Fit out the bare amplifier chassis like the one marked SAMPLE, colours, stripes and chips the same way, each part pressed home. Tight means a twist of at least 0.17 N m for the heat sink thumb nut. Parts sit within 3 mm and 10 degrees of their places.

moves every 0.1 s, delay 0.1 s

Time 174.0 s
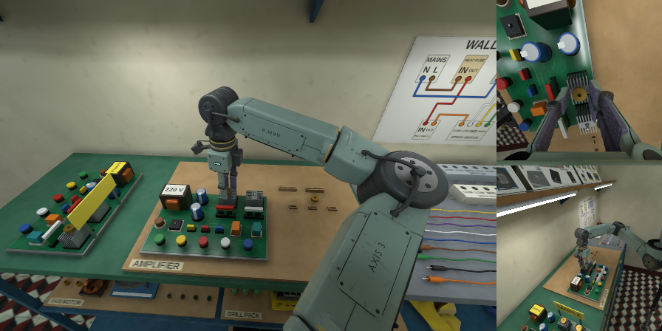C538 R485603356500600500517500599033e562557309 E504538

R500500500500444500500e499498500
R501499500500444499500
R500500500500444499500e500499500
R500501500500444500500e500500500
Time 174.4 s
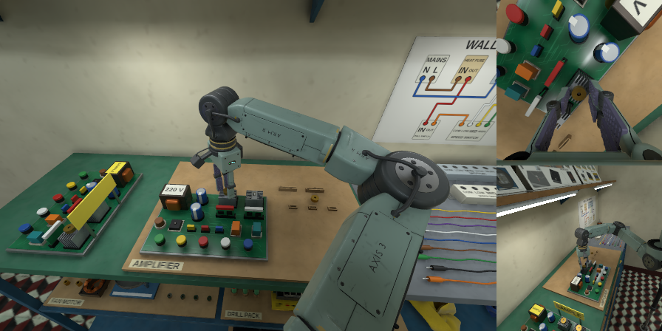C538 R486603356500600500438500579033e562558310 E504538

R501500500500445500500e500503501
R501500501500450500500e500495498
R500500501500457500478
R500499500500475500500
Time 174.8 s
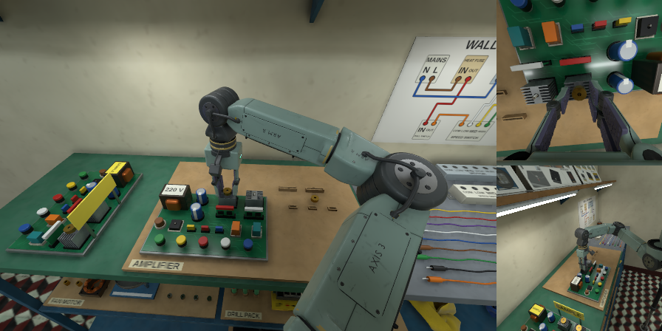C538 R486603356500600500401500510033e562558309 E504538

hold
R500500500500499500500
hold
hold
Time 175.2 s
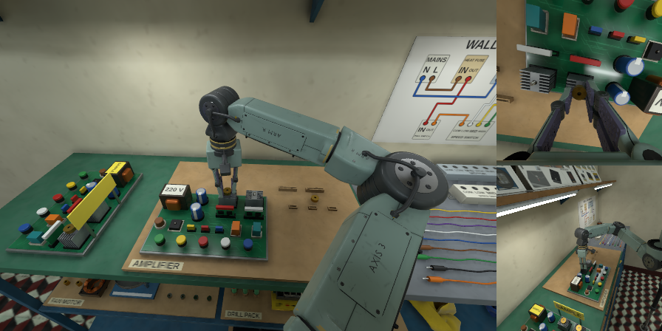C538 R486603356499600500401500488023e562558310 E504538

R500500500500503500500
R500500500500518500500
R500500500500534500500
R500500500500546500500
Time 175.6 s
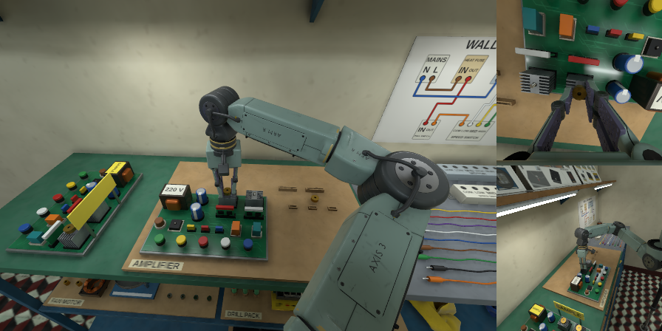C538 R486603356500600500400500499022e562557309 E504538

R500500499500553500500
R500500499500554500500
R499500499500555500500
R499500499500556500500e499493498
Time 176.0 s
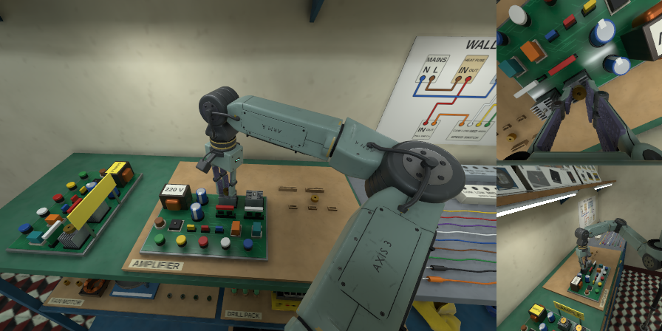C538 R486603356500600500426500567022e562551307 E504538

R499500500500557500500
R499500500500556500500e500502501
R499500500500555501500
R499500500500555501500e501506502
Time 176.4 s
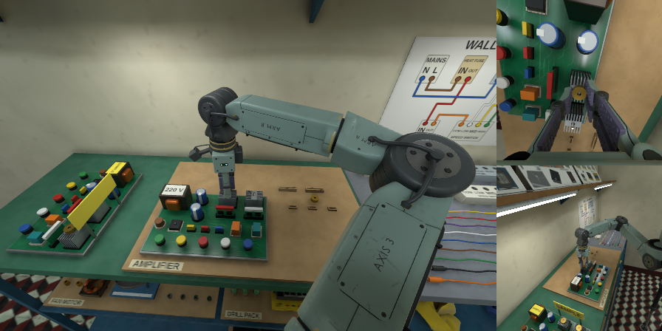C538 R486603356500600500500500600022e561548306 E504538

R499500500500555501500
R499500500500557501500e499501501
R499501500500557500500e499501501
R499501500500556500500e499498500
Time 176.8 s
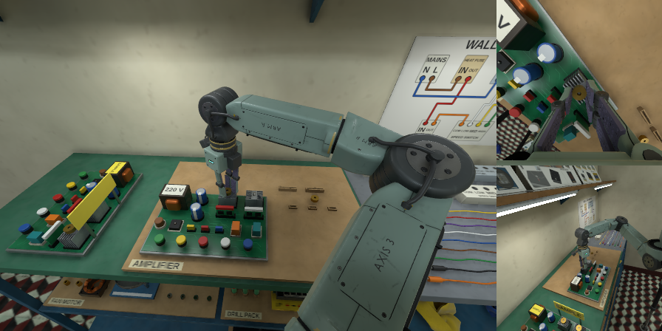C538 R486603355500600500574500567022e561548306 E504538

R499501501500556500500e500501501
R499501501500556501500e500502501
R499501501500555501500e500503501
R499501501500556501500e499497499
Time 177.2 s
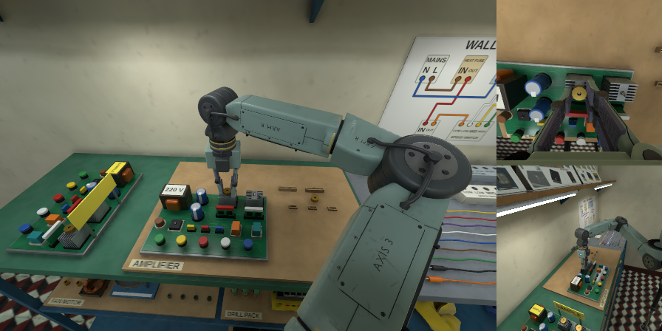C538 R486603355500600500599500490022e561548306 E504538

R499501501500556501500e500502501
R499501501500557500500e501501500
R499501501500555500500e501506502
R500501501500551500500e501503501
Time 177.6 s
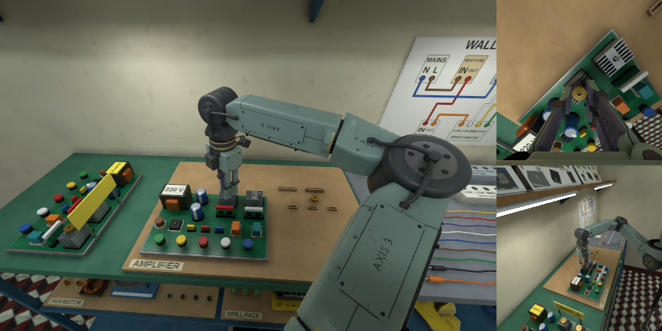C538 R485603355500600500560500420022e561548306 E504538

R500501501500541500500
R500501501501525500500
hold
hold
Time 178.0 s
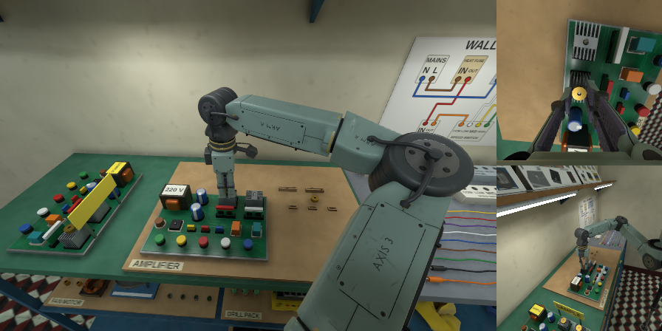C538 R485603356500600500504500400022e561547306 E504538

hold
R500501501500500500511
hold
hold
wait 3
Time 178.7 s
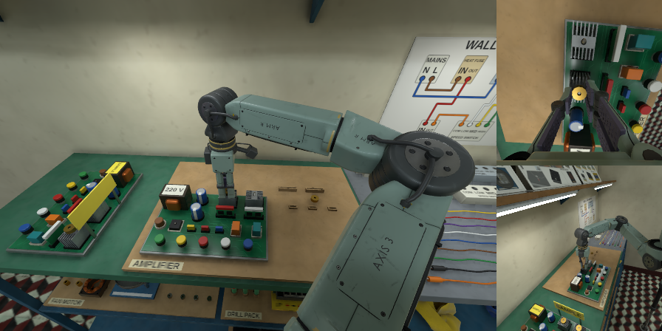C538 R485603356500600500502500400022e560547306 E504538

hold
hold
hold
hold
R500499500500490500500
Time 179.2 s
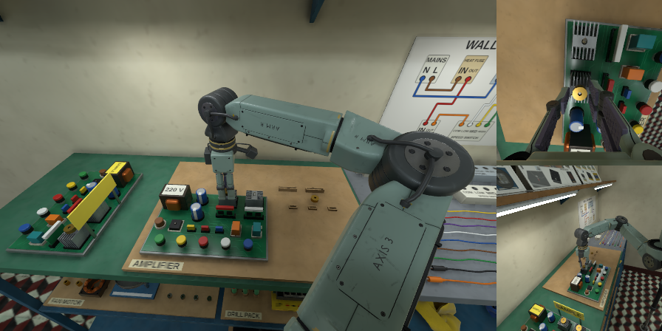C538 R485603356500600500502500400034e560547306 E504538

R500499500500474500500
R500500500500459500500
R499500500500450500500e503520507
R499500499500445500500
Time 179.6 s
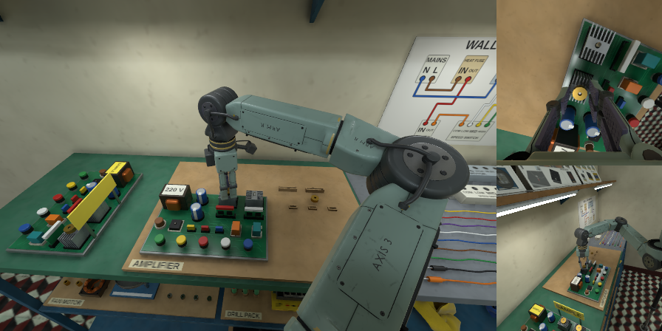C538 R485603356500600500536500407034e561550307 E504538

R500501500500445500500
R500501500500444500500
R500500500500443500500e500506502
R500500500500444500500e500498499
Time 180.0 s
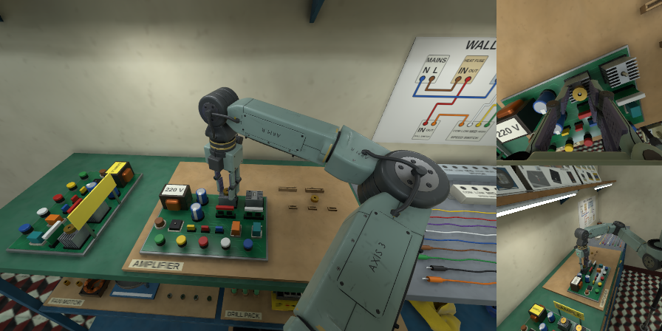C538 R485603356500600500593500464034e562558310 E504538

R500500499500445500500
R500500499500445500500e500500500
R500500500501443500500
R500500500501445500500e500500500
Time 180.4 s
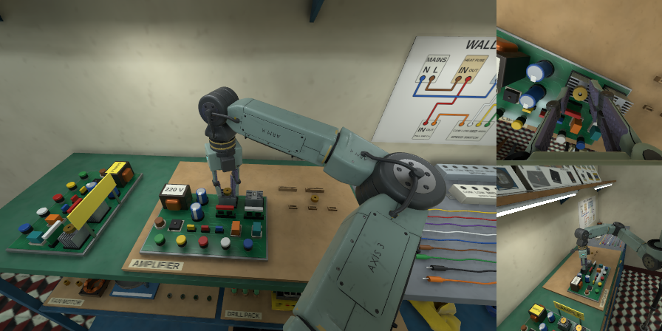C538 R485603355500600500589500545034e562558310 E504538

R500500500500445500500e499495499
R501500500500444499500
R501500500500445500500e500498499
R500500500500443500500e500498499
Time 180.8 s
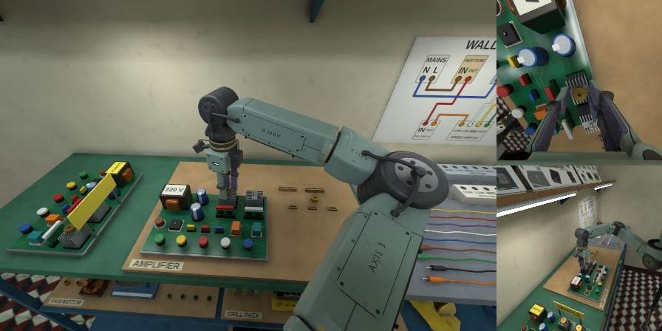C538 R485603356500600500528500596034e562559310 E504538

R500499500500444500500
R500500500500445500500e500499500
R500501501500445500500
R500500500500444500500e500500500
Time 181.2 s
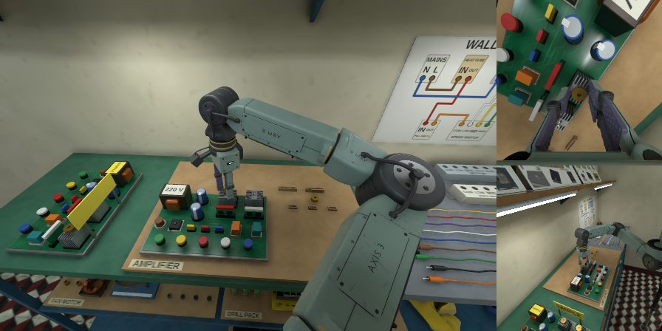C538 R485603355499600500446500584034e562558309 E504538

R500500500500445500500e500495498
R501500500501448500500
R500500500501453500500e500501500
R500500500500467499478e499492498
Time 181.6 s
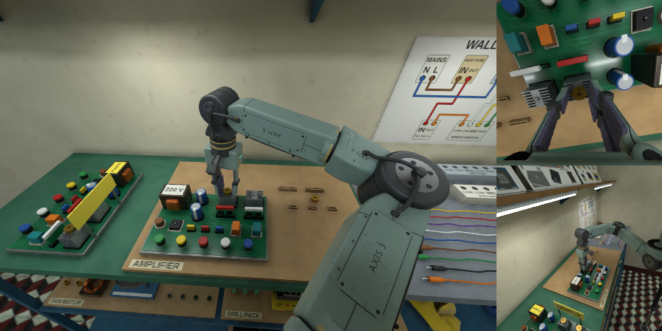C538 R486603356499600500402499518034e562559310 E504538

R500500500500484499500
hold
hold
hold
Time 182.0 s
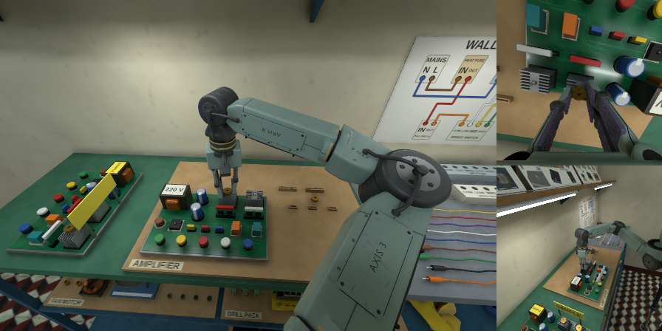C538 R486603356500600500401500487023e562557309 E504538

hold
hold
hold
R500500500500510500500
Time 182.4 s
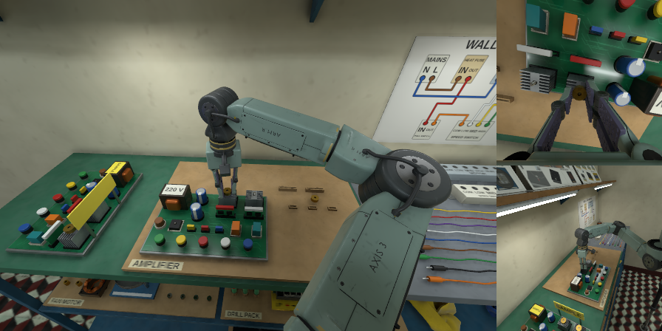C538 R486603356500600500401500487022e562557309 E504538

R500500500500526501500
R499500500500541501500
R499500500500550500500e499481493
R499500500500555500500
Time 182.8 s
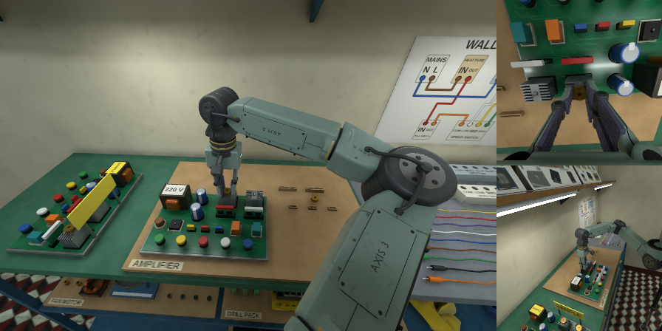C538 R486603356500600500402500522022e562554308 E504538

R499500500500556500500e499492497
R499500500500555501500e500498499
R499500500500556501500e500498499
R499500500500555500500e500500500
